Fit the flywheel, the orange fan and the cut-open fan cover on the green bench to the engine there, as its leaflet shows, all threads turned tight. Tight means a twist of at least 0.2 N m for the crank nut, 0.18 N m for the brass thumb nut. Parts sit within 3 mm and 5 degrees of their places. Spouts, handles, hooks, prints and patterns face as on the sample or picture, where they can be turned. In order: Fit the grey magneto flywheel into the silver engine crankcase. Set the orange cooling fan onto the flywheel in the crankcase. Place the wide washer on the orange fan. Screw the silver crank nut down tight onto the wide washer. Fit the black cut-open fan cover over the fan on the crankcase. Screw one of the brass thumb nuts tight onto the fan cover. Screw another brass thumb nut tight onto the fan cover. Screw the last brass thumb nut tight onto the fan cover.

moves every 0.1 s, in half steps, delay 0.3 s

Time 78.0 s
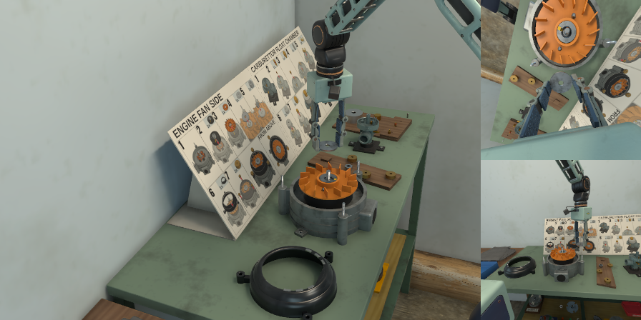C530 R545662548499600501403499475050e578543486

R491508423
R494522453
R498526480
R499518496
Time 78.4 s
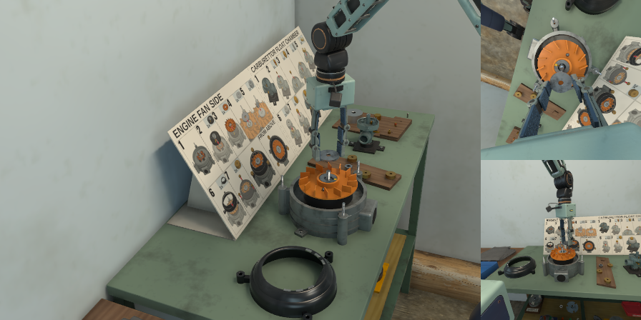C530 R543659527499600501403500475050e582533471

hold
hold
R500500500
hold
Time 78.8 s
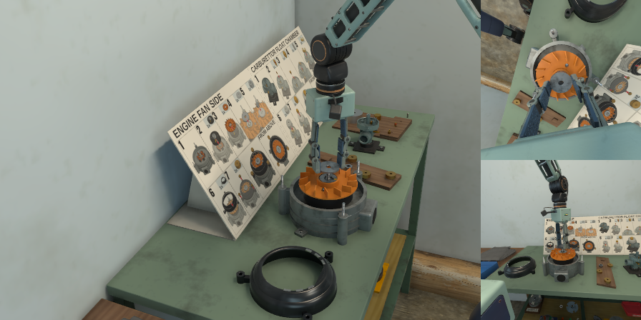C530 R542663524499600500403500475050e580534471

R500502500
R500504500
R500508500
R500510500
R500512500
R500510500
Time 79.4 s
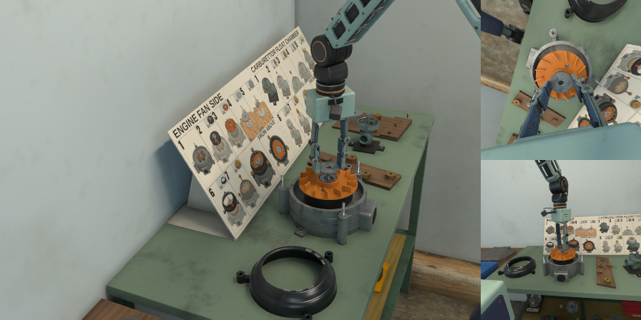C530 R542664524499600501403500475050e580534471

R500510500
R500510500
R500510500
R500510500
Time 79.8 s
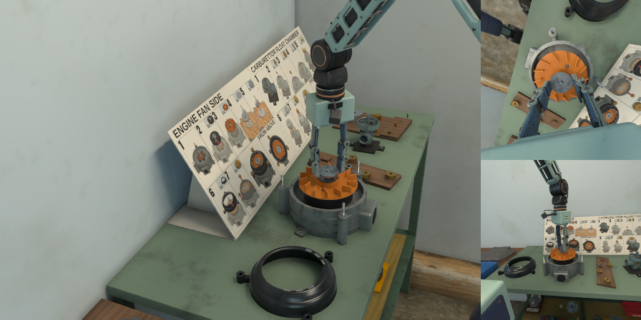C530 R542666524499600501403500475050e579535472

R500512500499500501500
R500512500
R500510500
R499508499
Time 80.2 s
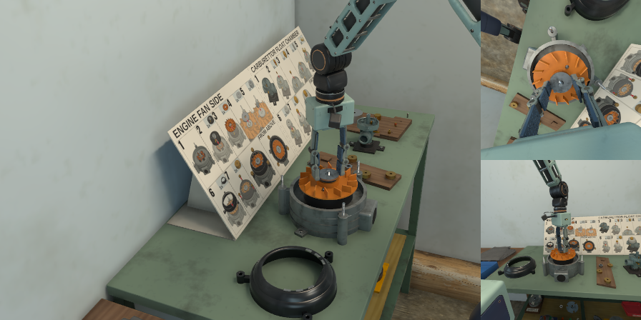C530 R542668524499600500403500475050e578536473

R499508499
R500500500
hold
hold
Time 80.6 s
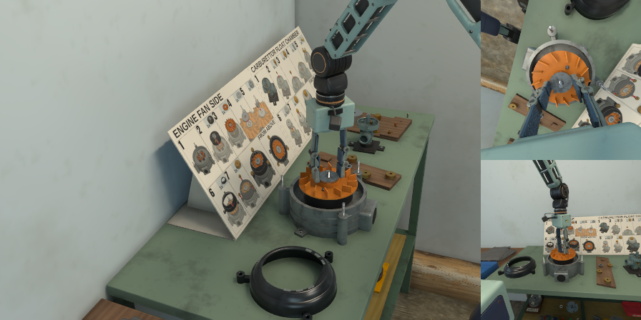C530 R542670524499600500403499475050e578537474

hold
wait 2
R499500499500500500510
hold
hold
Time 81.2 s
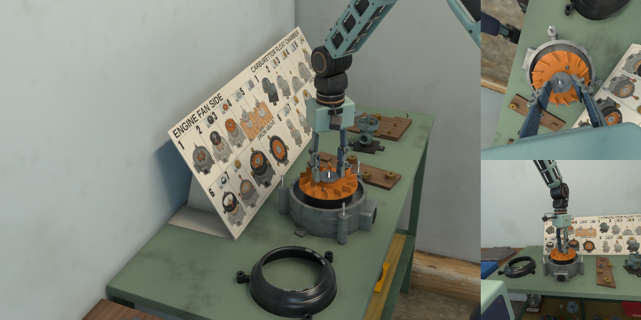C530 R542670524499600500403499475050e578537474

hold
hold
hold
R500484500
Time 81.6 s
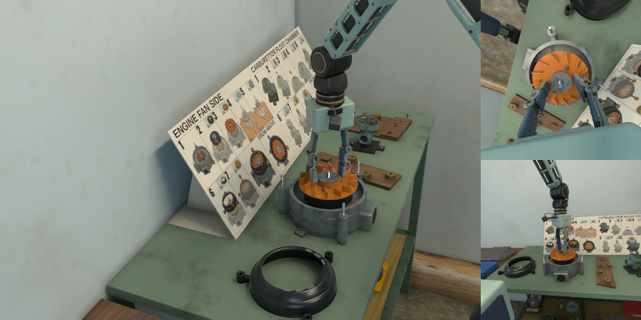C530 R542670524499600500403499475060e578537474

R501468504
R512456524500506500500
R524458552500514500500
R532470574500524500500
R537486586500532500500
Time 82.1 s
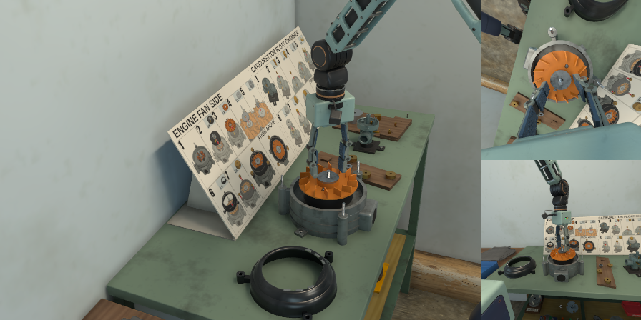C530 R543664526499600500403499477060e580535473

R540500589501534499500
R542508590501534499500
R540520589500534500500
R539532584500534500500
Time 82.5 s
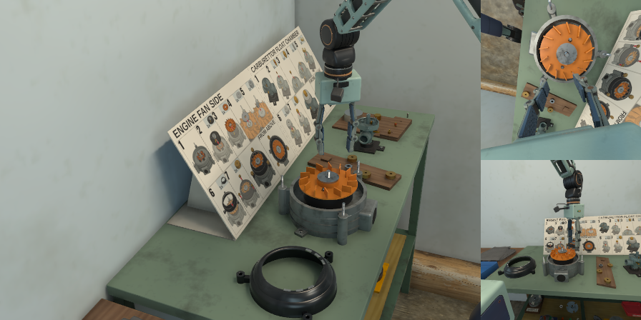C530 R550660541499600500400499494060e582536477

R536548579503536500500
R528560567503534500500
R524568557501532501500
R521572549500528500500
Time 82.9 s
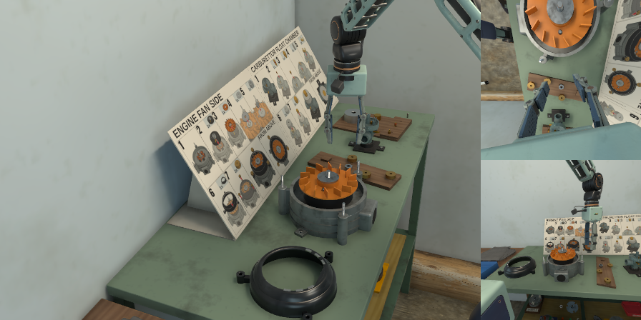C530 R558665560500600500402500520060e580544489

R515560530503518500500
R507546516503508500500
R503524506
hold
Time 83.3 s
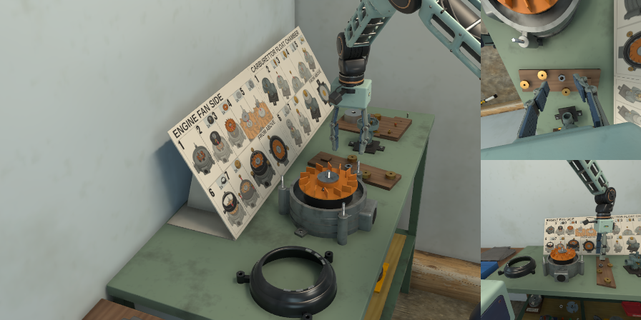C530 R563680572500600500409500542060e578557501

hold
hold
R500514500500500500472
R500530500
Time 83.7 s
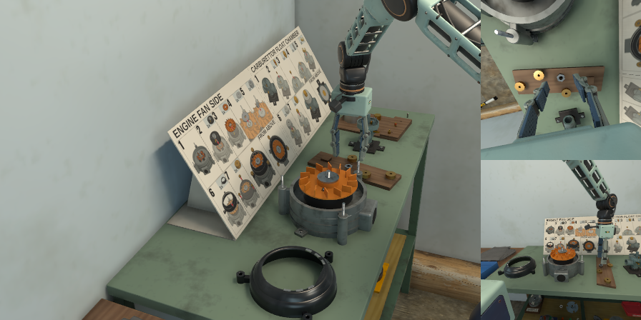C530 R564684573500600501410499543060e577561504

R500536500
R500534500
R500528500
R500522500
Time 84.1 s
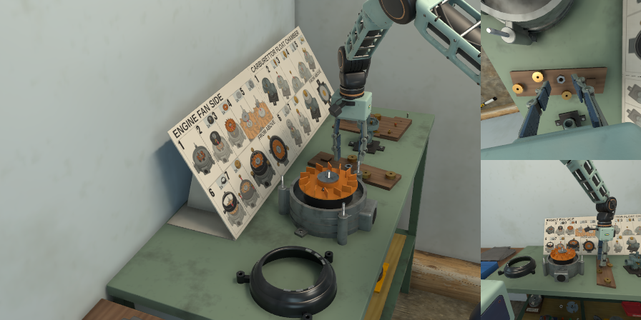C530 R564688573500600501410499543047e577563505

R499512499
hold
R500500500
hold
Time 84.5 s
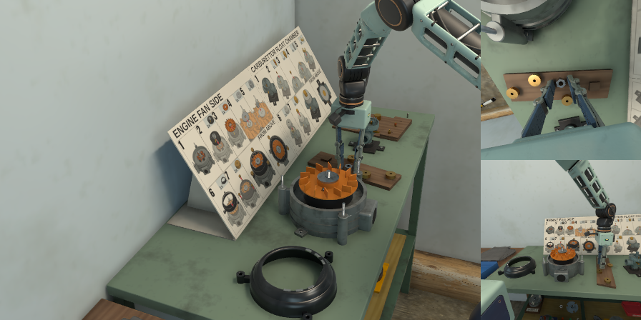C530 R564694573500600501410499543032e576567507

R500500500500500500476
R500500500
hold
hold
hold
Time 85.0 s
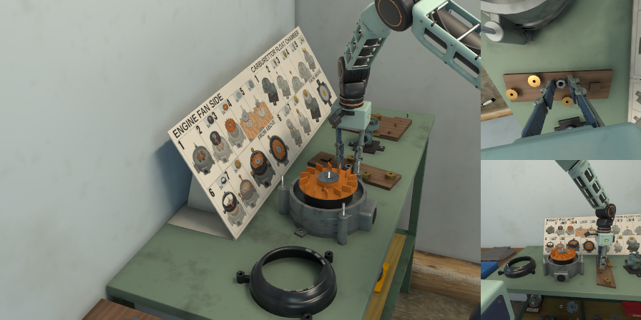C530 R564694573500600501410499543027e576567507

hold
hold
hold
R497486494
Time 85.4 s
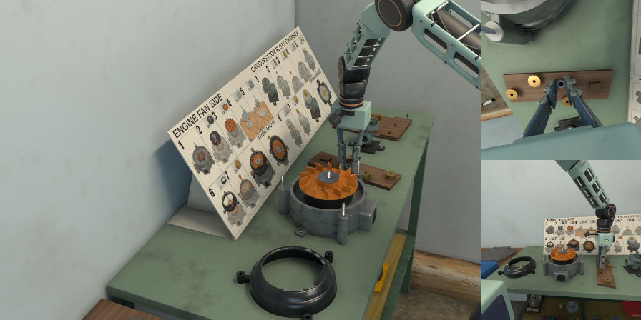C530 R564694573500600501410499543019e576567507

R493468487500496500500
R491448479500486500500
R489436474500476500500
R487428471500470500500
R487428469499466499500
